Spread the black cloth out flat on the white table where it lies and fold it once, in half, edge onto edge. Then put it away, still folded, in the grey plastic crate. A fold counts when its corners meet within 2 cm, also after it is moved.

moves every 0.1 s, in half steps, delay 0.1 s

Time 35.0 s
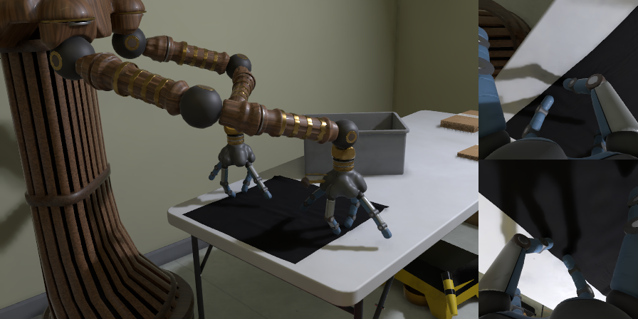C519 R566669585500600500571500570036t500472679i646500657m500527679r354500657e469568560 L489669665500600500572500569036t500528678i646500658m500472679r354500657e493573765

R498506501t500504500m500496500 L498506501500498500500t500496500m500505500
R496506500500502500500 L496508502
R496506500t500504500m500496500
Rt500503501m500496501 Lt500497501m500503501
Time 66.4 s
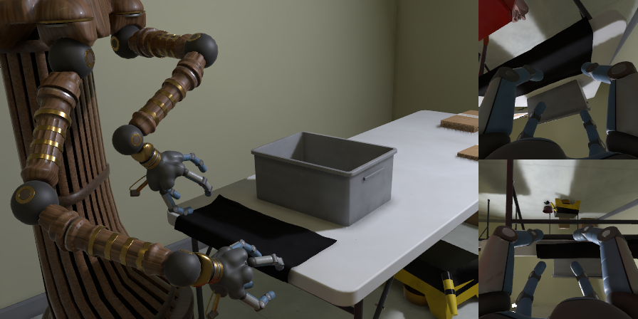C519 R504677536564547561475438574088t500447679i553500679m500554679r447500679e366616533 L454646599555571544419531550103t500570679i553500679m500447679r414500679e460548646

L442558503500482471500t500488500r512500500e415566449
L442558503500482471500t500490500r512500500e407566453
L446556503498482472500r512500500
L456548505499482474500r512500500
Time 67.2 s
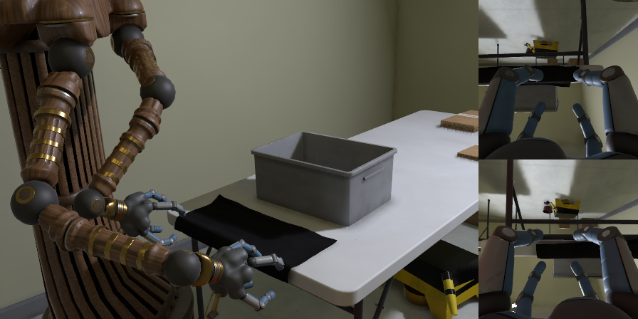C519 R504677536564547561475438574088t500447679i553500679m500554679r447500679e367616533 L435667601564548560427561529087t500554679i553500679m500447679r443500679e428574634

L512546525t500501500e492526506
L516538526i504500501m500496501
L516524519
L510512511
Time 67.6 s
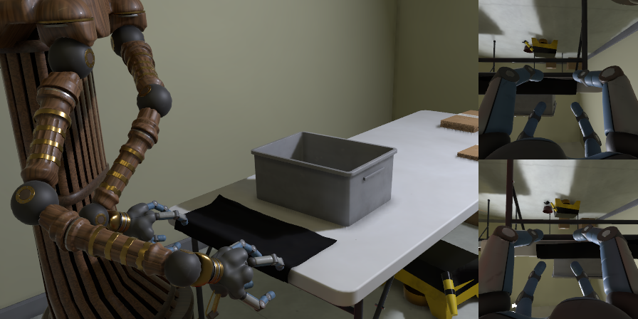C519 R504678536564547561475438574088t500447679i553500679m500554679r447500679e367616533 L437676605564546561428563529087t500554679i553500679m500447679r446500679e429579636

hold
hold
hold
hold
hold
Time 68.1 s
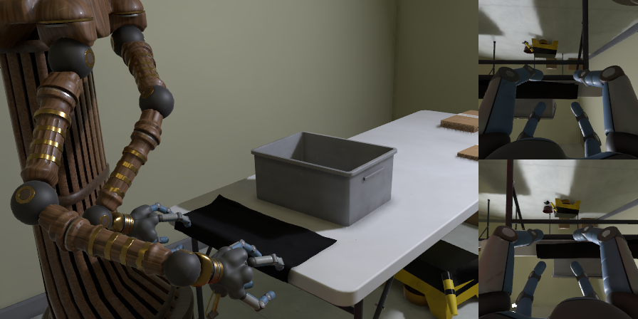C519 R504677536564547561475438574088t500447679i553500679m500554679r447500679e367616533 L438678606564547560428563529087t500554679i554500679m500447679r446500679e429579636

L500498504
L502498504
hold
hold
R500498504 L501498502i501500500m500499500
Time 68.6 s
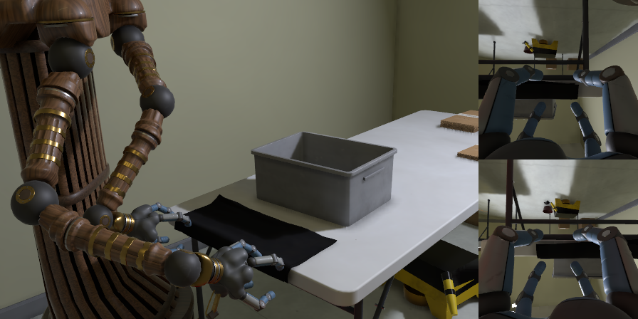C519 R504677536564547561475438574088t500447679i553500679m500554679r447500679e367616533 L438677606564547560427563529087t500554679i554500679m500447679r446500679e430579636

R502498514t500494499i506500500m500505500r494500500 L513498500t500506500i506500500m500494500r494500500
R507498523i507500500m500506500 L529500500
R512498530t500495500r494500500 L535500504r495500500
R515498533500502500500 L535500508
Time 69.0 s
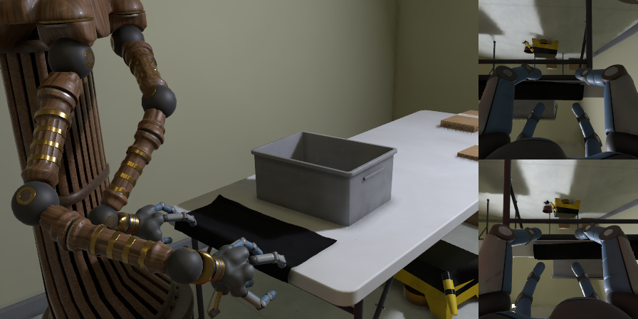C519 R506678539564547561475438574097t500441679i558500679m500558679r442500679e367617533 L443678606564547561427563529097t500559679i558500679m500442679r441500679e431579637

R519498531e512504503 L532498516
R522498527e520500500 L529498524
R523496525e522502499 L523496525
R518492520e517502499 L518494520
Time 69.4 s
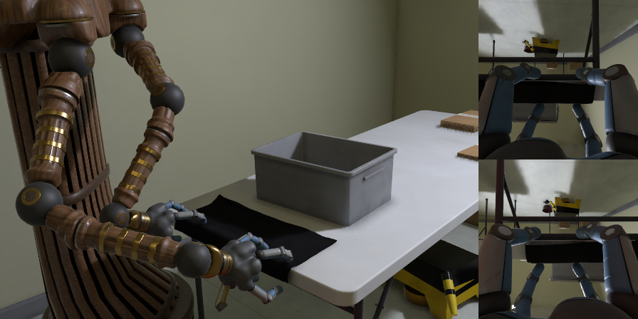C519 R510678545564547560476438574099t500440679i560500679m500559679r440500679e369618534 L450678609564547560427563529099t500560679i559500679m500441679r440500679e437578639

R507484510e507498497 L506488508
R496480500e500494496 L497480499
R492476497e497494495 L493476499
R495474498e497494493 L495474498
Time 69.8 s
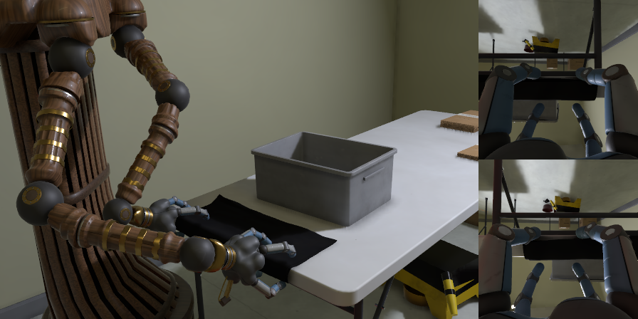C519 R512675546564547560476438574099t500440679i560500679m500559679r440500679e369617533 L451675611564547560427563529099t500560679i559500679m500441679r440500679e441575640

R494476496e497492493 L494476496
R490480493e495492494 L491480495
R492486497 L492488497
hold
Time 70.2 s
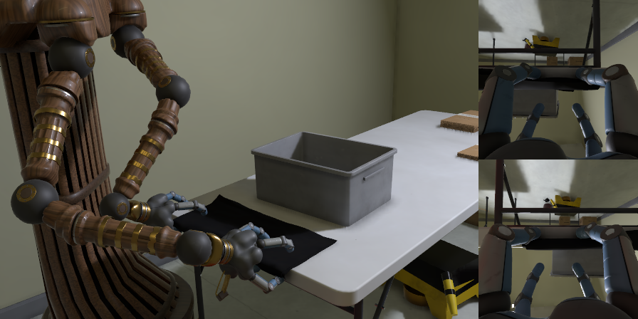C519 R510670545565547560476438575099t500440679i560500679m500559679r440500679e367615532 L450670609564547560427563529099t500560679i559500679m500441679r440500679e442572639

hold
hold
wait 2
R499498498t500503500i498500500m500498500r502500500 L496500502t500498500i498500500m500502500r503500500
R498498496502498499500t500506500i495500500m500495500r505500500 L495500503501498502500t500495500i495500500m500505500r505500500
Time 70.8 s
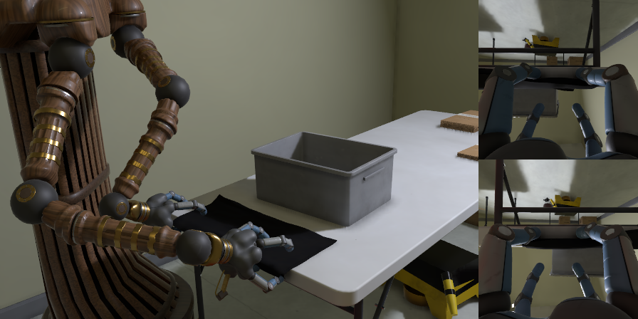C519 R510670545564547560476438574099t500441679i560500679m500559679r440500679e367615532 L450670609564547561427563529099t500559679i559500679m500441679r441500679e442572639

R498496496 L493498503r505500500
R500496496t500506500i495500500m500495500r505500500 L493498503500500500500t500495500i495500500m500505500r505500500
R500498496t500506500i495500500m500495500r505500500 L493498503t500495500i495500500m500505500r505500500
R498498496t500506500i495500500m500495500r505500500 L493498503t500495500i495500500m500505500r505500500
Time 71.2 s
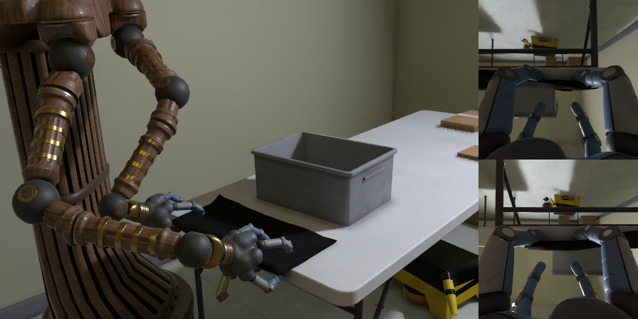C519 R511670544564546561475437574085t500449679i554500679m500553679r446500679e368615532 L448670609564547561427562529087t500553679i553500679m500447679r447500679e441573639

R498496496t500506500i495500500m500495500r505500500 L493498503t500495500i495500500m500505500r505500500
R498496496t500506500i495500500m500495500r505500500 L495498503t500495500i495500500m500505500r505500500e490498493
R498498496t500506500i495500500m500495500r505500500 L495498503t500495500i495500500m500505500r505500500
R500498496t500506500i495500500m500495500r505500500 L493498503t500495500i495500500m500505500r505500500
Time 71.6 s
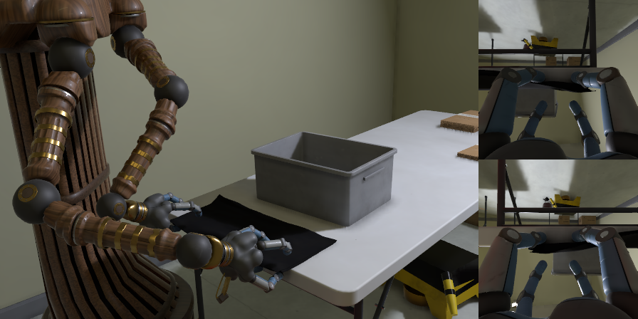C519 R511670542564546561475437574072t500456679i548500679m500548679r452500679e368615531 L447670610564547561427562529074t500547679i548500679m500453679r453500679e441572639

R501496497t500506500i495500500m500495500r505500500 L493498503t500495500i495500500m500505500r505500500
R499496498t500506500i495500500m500495500r505500500 L493498503t500495500i495500500m500505500r505500500
R498498496t500506500i495500500m500495500r505500500 L493498503t500495500i495500500m500505500r505500500
R500498496t500506500i495500500m500495500r505500500 L493498503t500495500i495500500m500505500r505500500
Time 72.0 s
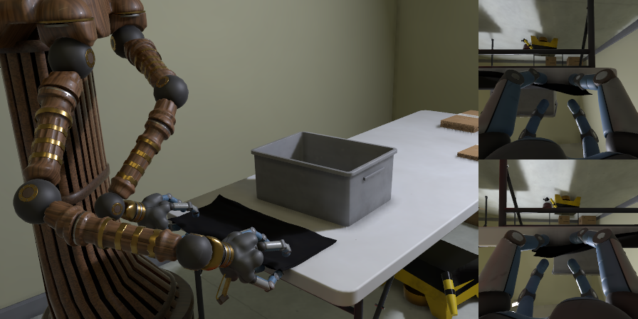C519 R511670541564546561475437574059t500464679i543500679m500542679r458500679e369615531 L446670610564547561427562529062t500540679i542500679m500458679r458500679e440572639

R501496497t500506500i495500500m500495500r505500500 L495498503t500495500i495500500m500505500r505500500
R499496498t500506500i495500500m500495500r505500500 L495498503t500495500i495500500m500505500r505500500
R498498496t500506500i495500500m500495500r505500500 L493498503t500495500i495500500m500505500r505500500
R498498496t500506500i495500500m500495500r505500500 L493498503t500495500i495500500m500505500r505500500
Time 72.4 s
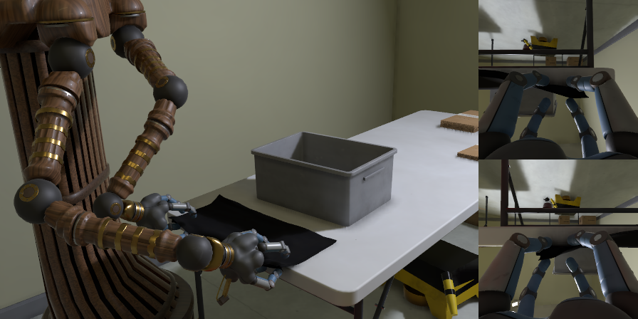C519 R511670540564546561475437574047t500470679i538500679m500537679r463500679e369614531 L445670610564547561427562529052t500535679i537500679m500463679r463500679e440572639

R499498498t500506500i495500500m500495500r505500500 L493498503t500495500i495500500m500505500r505500500
R501496497t500506500i495500500m500495500r505500500 L494498505t500495500i495500500m500505500r506500500
R500496496t500506500i495500500m500495500r505500500 L494498505t500495500i495500500m500506500r506500500
R498496496t500506500i495500500m500495500r505500500 L495498503t500495500i495500500m500506500r506500500
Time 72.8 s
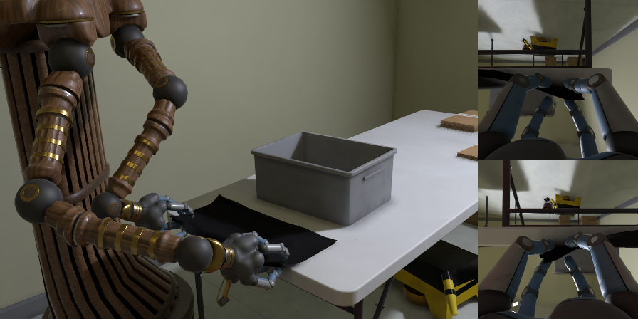C519 R511670539564546561475437574033t500478679i531500679m500531679r469500679e370614531 L444670610564547561427562529038t500528679i531500679m500470679r470500679e440572639

R498498496t500506500i495500500m500495500r505500500 L495498503t500495500i495500500m500506500r506500500
R498498496t500506500i495500500m500495500r506500500 L493498503t500495500i494500500m500506500r506500500
R498496496t500506499i495500500m500495500r506500500 L493498503t500495500i494500500m500506500r506500500
R500496496t500506499i495500500m500495500r506500500 L493498503t500495500i494500500m500506500r506500500
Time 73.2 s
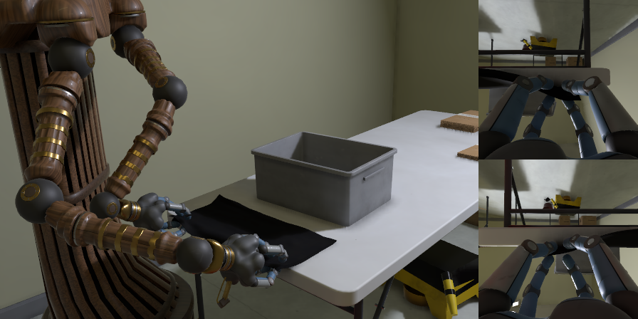C519 R511670538564546561475437574021t500485680i527500679m500526679r474500679e371614531 L443670611564547561427562529027t500523679i526500679m500476679r476500679e440572638

R500498496t500506500i494500500m500495500r506500500 L493498503t500495500i494500500m500506500r506500500
R499498498t500505500i494500500m500494500r506500500 L495500503t500495500i494500499m500506499r506500499
R499496498t500505500i494500500m500494500r506500500 L495500503t500495500i494500499m500506499r507500499
R498496496t500506500i494500499m500494499r507500499 L493498503t500495500i494500500m500506500r506500500
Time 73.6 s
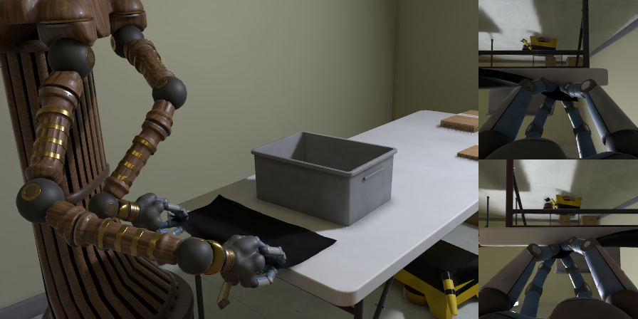C519 R512670537564546561475437574009t500491679i520500679m500520679r481500680e371614530 L442670611564547561427562529014t500517679i519500679m500483679r483500679e439573638

R498498496t500507501i494500500m500494500r507500499 L493498503t500494500i495500500m500505500r506500500
R499498498i494500499m500494499r509499498e506494495 L493498503t500494500i495500500m500506500r506500500
R499498498t500503498i494500500m500493499r505498498 L495498503t500493499i493500499m500507499r508501499
R499498498t500502497i493500499m499491498 L495498503t500492498i493500499m500508498r510501499
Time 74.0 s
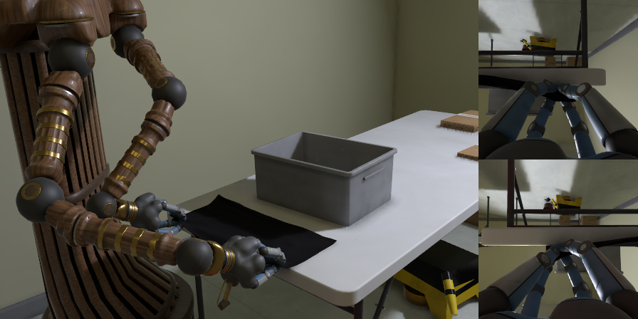C519 R512670535564546561475437574004t500493682i515500680m501517681r481502682e372613529 L440670611564547561427562529008t500513681i515501680m500486681r486499682e439573638

Ri492500499m499491498 L496500502t500496497i492499498m500508499r505501497
Ri491500498m500495498 Lt500494497i494499498m500507497r509502496
Ri489501499 Lt500490495i489499494m501512493r514502493
Ri488501498 Lt500486494i485499491m501517490r519502491
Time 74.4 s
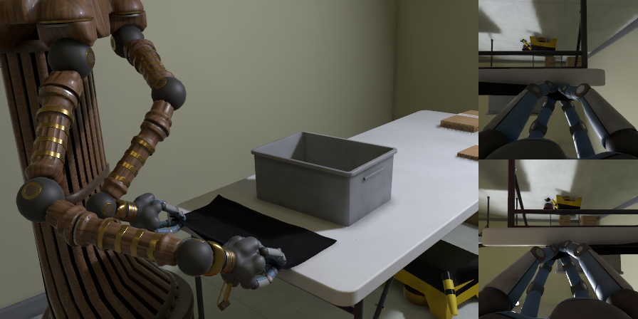C519 R512670535564546561475437574004t500491681i513499683m500515681r481501681e372613529 L440670611564547561427562529006t500512681i513501681m499486682r487498682e439573638

Rt500507497m500492496r508499496 Lt500485492i482499489m501520488r522502488
Rt500510495i486500491m500487494r513500494 Li483499490
R498498501t500514493i482500487m501482490r517500491
Rt500515492i480500486m501480489r519499490
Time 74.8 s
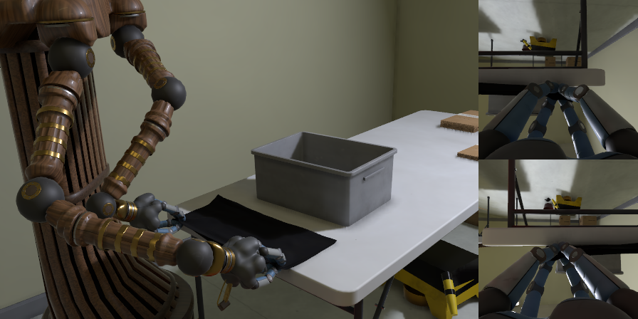C519 R512670535564546561475437574003t500492681i512500684m499515681r482501681e372613529 L440670611564547561427562529004t500511681i512502680m499487682r488496682e439573638

hold
hold
hold
R499476503 L499478503e502482495
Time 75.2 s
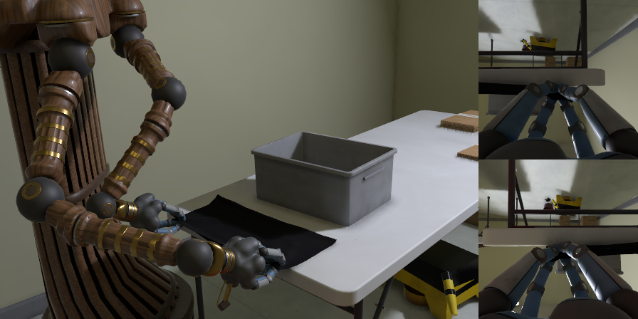C519 R512670535564546561475437574002t500493681i513499682m499514681r483501681e372613529 L440670611564547561427562529004t500511681i512502680m499487682r488496682e439573638

R502456504498500501500 L500458504e510456493
R506454508495500503500 L504454509497500504500e519442493
R512460516492500506500 L512460516493500508500e537444505
R519462522488500512500 L521464521486498513500
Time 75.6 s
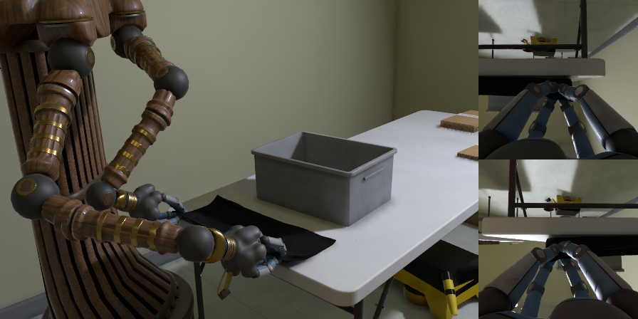C519 R513663536563549560476439575002t500493681i513499682m499514681r483501681e371610527 L441662612563549560426561528004t500511681i512502680m499487682r488496682e442565637

R525464526482500519500 L526466528482498519500
R530464532479500521500 L530464532481498520500
R533460533477500522500e554414450 L531460534479498521500
R534458535477500522500e569408454 L531460534480500523500
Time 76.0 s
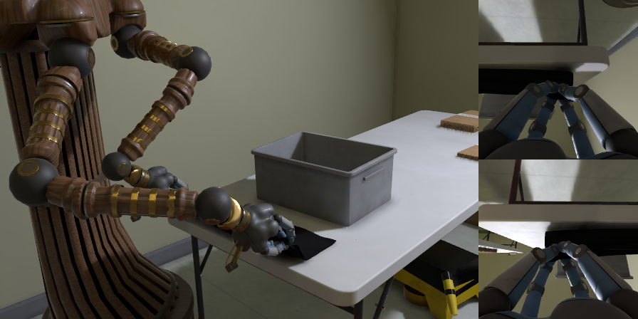C519 R519656542555565552485447583002t500493681i513499682m499514681r483502681e376597518 L447655618555565552418554519004t500511681i512502680m499487682r488496682e460552646

R534458535479500521500e576410465 L534460535480500523500
R532460536480500523500 L534462535480498523500
R531460534478500524500e551454492 L533462533480498523500e571454591
R530464532479500521500e586426495 L530466532482498519500e561464588
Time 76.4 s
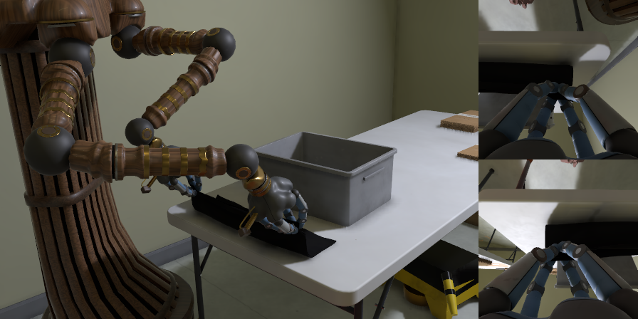C519 R527647549541583538494461592002t500493681i513499682m499514681r483502681e395575509 L455647625540583538409539511004t500511681i512502680m499487681r488496682e483537670

R527470529482500519500e587412497 L524470528483500517500e555488589
R520472519486500513500e566440504 L519476522488500512500e541500574
R511484515491500509500 L514486516493498510500e525498550
R505490506 L505492506
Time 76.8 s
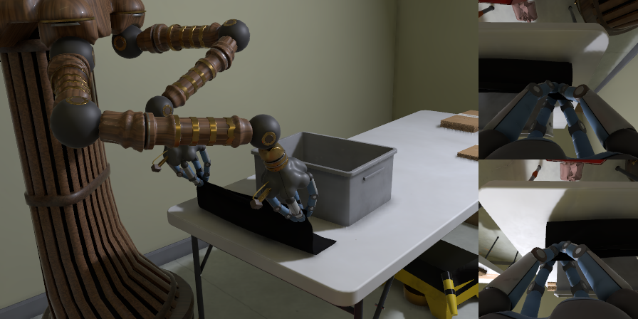C519 R532642554531591529498471596002t500493681i513499682m499514681r483502681e409560509 L460642630531590529405530507004t500511681i512502680m499487681r488496682e492534686

L499496503500500500500
hold
hold
hold
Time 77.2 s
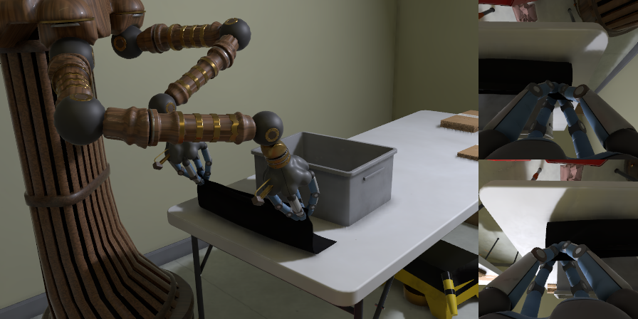C519 R532642554531591529498471596002t500493681i513499682m499514681r483502681e410560509 L460642630531590529405530507004t500511681i512502680m499487681r488496682e492534687

hold
R499496503
hold
hold
hold
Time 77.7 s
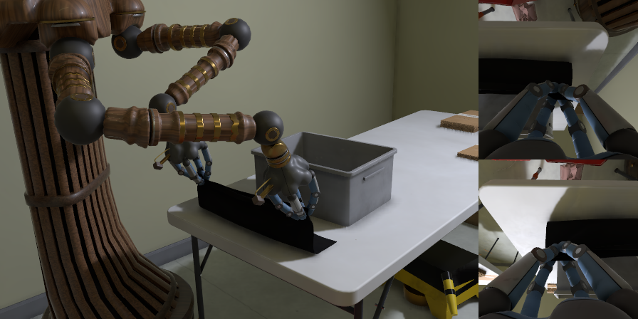C519 R532642554531591529498471596002t500493681i513499682m499514681r483502681e410560509 L460642630531590529405530507004t500511681i512502680m499487681r488496682e492534687

hold
R499494503498500501500 L499494503498500501500
R502478510495500504500 L509478505495500504500
R507456519493498508500 L520456506491500509500
R512432530488498512500e554438512 L532434507486498513500
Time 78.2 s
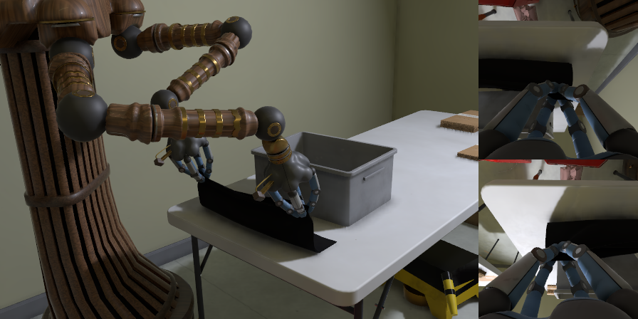C519 R532639555529592527498473596002t500493681i513499682m499514681r483502681e411558510 L461638630529592527404528506004t500511681i512503680m499487681r488496682e493533689

R515416537485498516500e571416520 L540420510483498517500
R519410540482498517500 L545414512484498518500e522460595
R522412543482498519500 L550416512484498518500e518462600
R533422551485498516500 L560424516484498514500
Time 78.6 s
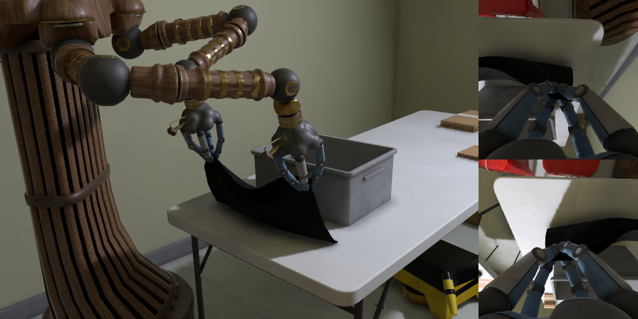C519 R536621562517597516499484599002t500493681i513499682m499514681r483502681e424541513 L470621631517597516401517502004t500511681i512503680m499487681r488496682e499524709

R541438560489498514500 L569438525488498512500
R551446567490498511500 L577448528490498511500
R554456569489498510500 L581458531492498511500e503496582
R556460573491498509500 L582462534491498509500e500498575
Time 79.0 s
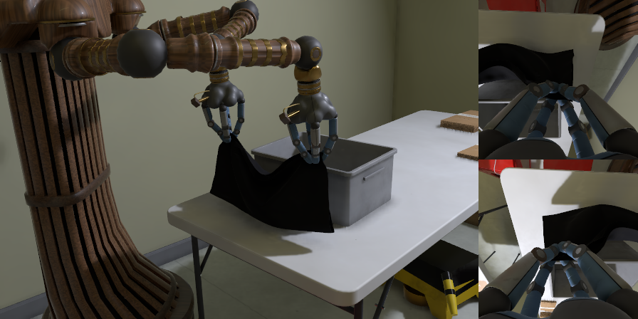C519 R546608575507599507499493600002t500493681i513499682m499514681r483502681e443529525 L486608636507600507400507500004t500511681i512503680m499487681r488496682e501520730

R556462573491500509500 L582464534491498509500e498504567
R557472575493500508500 L580476540493498508500
R558486577494498505500e579500598 L581488546494498505500
R555504576e570510593 L577504552
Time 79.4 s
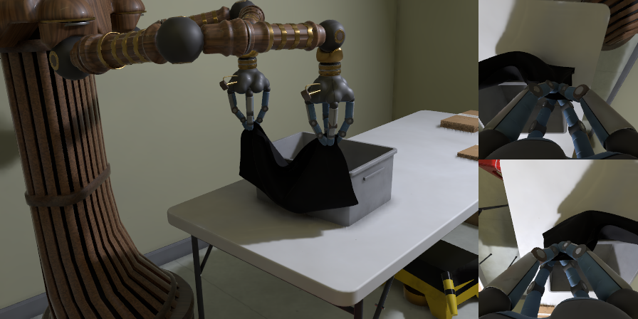C519 R560602593500600501498499600002t500493681i513499682m498514681r483502681e465525549 L507602645499600500400499498004t500511681i512503680m499487681r488496682e500521749

R553516577497500499500e559522589 L573518557
R553526575e557530593 L571528557
R553532572e552532597 L569532558
R552542569500500496500 L564540556502500499500
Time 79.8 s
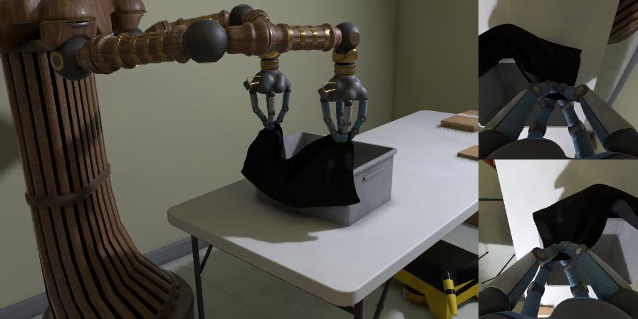C519 R573607609499600500498500600002t500493681i513499682m498514681r483502681e477529568 L524608658499600500400499498004t500511681i512503680m499487681r488496682e499525759

R547552564499500494500 L558552553504500498500
R543564555498500492500 L549564548505500497500e502534508
R542570547499500489500 L543568544508500498500e503528496
R536576540500500487500 L536574540511500499500
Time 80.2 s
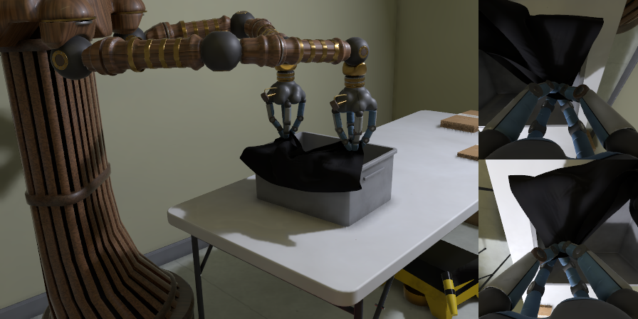C519 R583619621502600500498500600002t500493681i513499682m498514681r483502681e483536582 L534619668499600503400499498004t500511681i512503680m499487681r488496682e499530762

R533582533500500485500e512556554 L533578538513500499500
R531582529499500483500e508548549 L529582535515500500500
R531584528497500479500e500552538 L524584533518500500500
R527586525498500477500e501554530 L522582529520500500500
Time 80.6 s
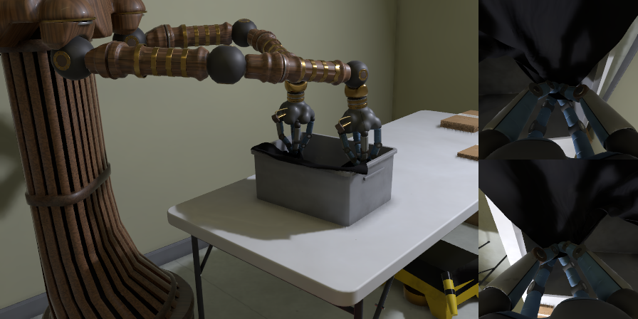C519 R591637629512599499498501600002t500493681i513500682m498514681r483502681e485547593 L542638677498599513400498498004t500511681i512503680m499487681r488496682e500538759

R526582523499500478500e498554534 L522578527518500500500
R523570525500500480500e500552538 L523570525518500500500
R520564524500500480500e498550534 L523562525517500499500
R520558524500500480500e496546539 L524556522515502500500
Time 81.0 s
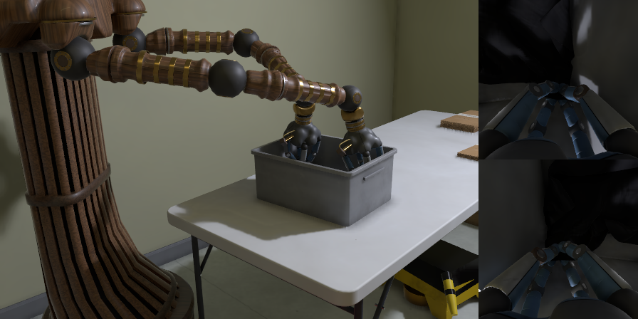C519 R599656635528596498499503600002t500493681i513500682m498514681r483502681e485559600 L548656684496596528400497497004t500511681i512503680m499487681r488496682e501549748

R516556526500500482500 L523554520515502500500
R512544521500500485500 L518544516513500499500
R507532515501500488500 L515530513510500498500
R503514505501500493500 L505514506
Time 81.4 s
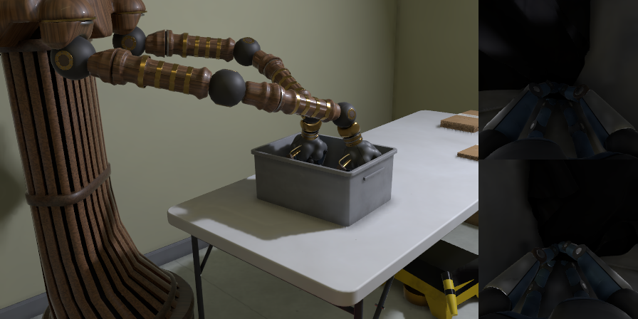C519 R603665640536593498499503600002t500493681i513500682m498514681r483502681e484565605 L553666688496593537400496498004t500511681i512503680m499487681r488496682e501554741

hold
hold
hold
hold
hold
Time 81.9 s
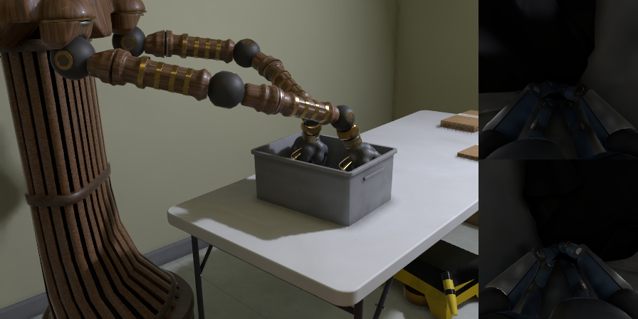C519 R604666640538592498499503600002t500493681i512500682m498514681r483502681e484566606 L553667689497592538400497498004t500511681i512503680m499487681r488496682e501556739

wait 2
R494498501t500508495i486500491m502487492r513498492 L499498498t500492494i490497493m501513491r514504491
R492498502t500493499i500500495m502499496r502498496 Lt500506499i502497497m501500495r500504495
Rt500486499i514501500m502508498r495498498 L498498496t500512500i511497499m501490498r487504499
R493494499t500484500i512501499m502510499r493499499 L498496496t500511498i512497500m501489498r486504499
R491492500t500486498i511501498m501512500r492500500 L498494496t500510499i513497501m500489500r488502499
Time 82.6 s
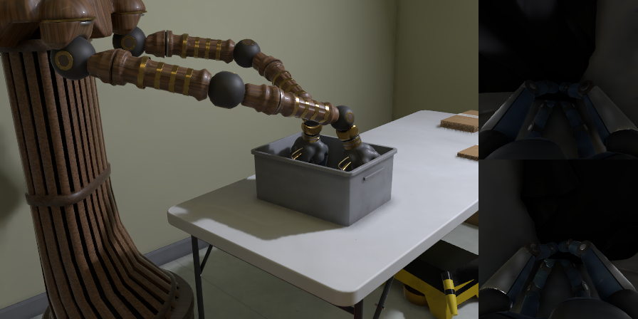C519 R603667640538592498499503600012t500484680i518500680m500516678r482500678e484566606 L554667688497593538400497498016t500518680i516501677m500483678r483499679e501556739

Rt500494499i508500499m500510501r496500501 L498494496t500504499i507499501m500491500r496501499
R494494501t500499499i503500499m499508500r499500500 Li505500501
Ri500500501m499506501 L499496498t500499500m499496501r501500500
R495494503i498500501 L499496498t500499500i502501501
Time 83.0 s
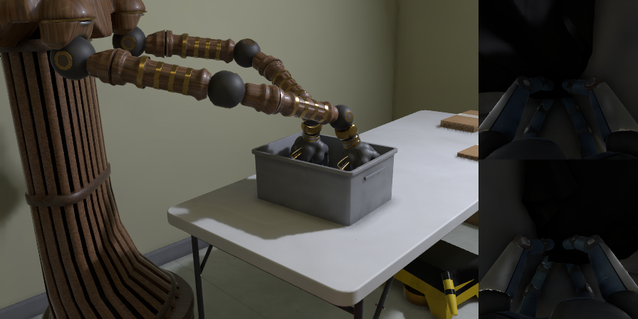C519 R602666640538592498499503600031t500475679i526500678m501526678r476500679e484565603 L554666688497592538400497498031t500525679i525499678m501474678r476500679e501556739

R493494503m499502501 L499496498i501501501
R492490502m499500501 L498492496i499500501m500502500
R488476499500500504500m499499501 L497476493496500500500i499500501m500503500
R487460495500500509500t500497500i503500499m499501500r496500500 L496460491490500498500t500504500i502500500m500499500r496500500
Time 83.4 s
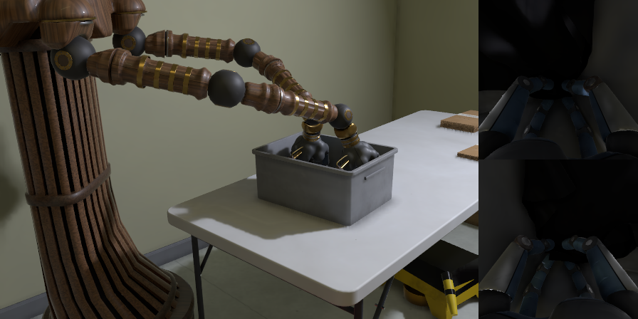C519 R601664641537593498499503600033t500476679i524500679m500528679r476500679e484564602 L554664687497593537400497498030t500524679i525500679m500474679r476500679e502554739

R483450497501500513500t500494500i506500500m500502500r494500500 L495450489488500497500t500506500i505500499m500496500r494500500e504476522
R480446496500500515500e507476519 L493448485487500500500m500496500e500472524
R477438493500500520500t500497500e508472527 L493438481482500500500i503500500e496472533
R476434491501500522500i501500500e507474534 L493434479479500499500e497472541
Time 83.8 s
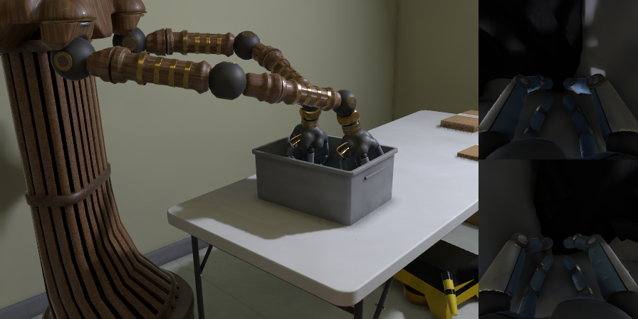C519 R598654640528596498498502600040t500471679i529500679m500530679r471500679e485559600 L553654683498596528400499499039t500529679i529500678m500471679r471500679e502549745

R477444493502500519500 L492444484481500498500e496482535
R482460495502500514500 L495460489487500500500e496492524
R490480498 L497480493e497498508
R495494498499500503500 L498494496498500501500
